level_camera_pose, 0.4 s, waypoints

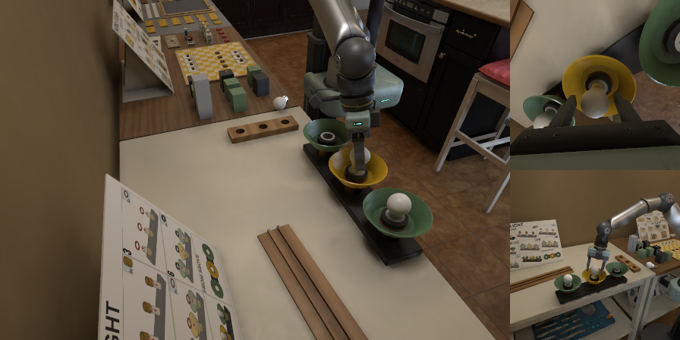R 224 485 599, 16 97 -20, 24 16 96, 64. Base. Camera 1424, -2 65 76, 100 3 0
R556621400516597480524516596064 B500500500

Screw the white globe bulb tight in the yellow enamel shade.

R556621400502600497482504598064
